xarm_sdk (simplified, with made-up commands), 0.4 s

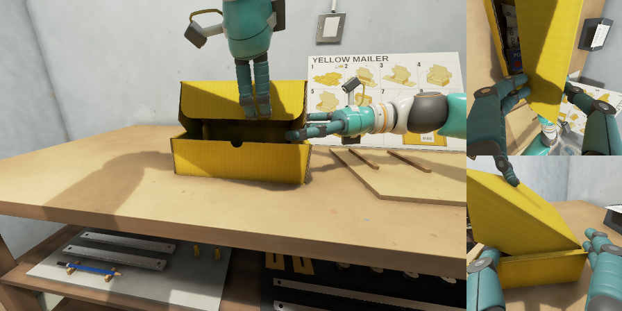R 590 -40 80, 5 98 -17, 100 -5 -2, 126, tips 0 -72 145, 12 71 146, -12 71 147. L 517 24 147, 61 -15 -78, 79 -1 62, 51, tips 0 36 145, 12 -34 147, -12 -30 146. Base. Head 10 20. Camera 188 16 159, 93 16 -34, 17 -99 0
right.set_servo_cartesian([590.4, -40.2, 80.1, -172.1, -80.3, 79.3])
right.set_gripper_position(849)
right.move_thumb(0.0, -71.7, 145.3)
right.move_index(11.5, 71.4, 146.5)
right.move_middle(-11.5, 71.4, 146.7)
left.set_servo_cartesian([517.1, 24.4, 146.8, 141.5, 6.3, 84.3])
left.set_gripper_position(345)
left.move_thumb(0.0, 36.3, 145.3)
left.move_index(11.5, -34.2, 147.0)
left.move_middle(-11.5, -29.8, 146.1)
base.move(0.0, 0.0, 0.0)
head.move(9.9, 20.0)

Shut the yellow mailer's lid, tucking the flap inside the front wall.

right.set_servo_cartesian([591.8, -55.2, 84.8, -173.9, -80.1, 95.8])
right.set_gripper_position(850)
right.move_thumb(0.0, -71.9, 146.2)
right.move_index(11.5, 71.7, 146.4)
right.move_middle(-11.5, 71.7, 146.6)
left.set_servo_cartesian([518.3, 25.4, 143.7, 141.9, 6.1, 84.5])
left.set_gripper_position(247)
left.move_thumb(0.0, 29.3, 144.3)
left.move_index(11.5, -29.1, 146.0)
left.move_middle(-11.5, -28.8, 146.1)
base.move(0.0, 0.1, 0.0)
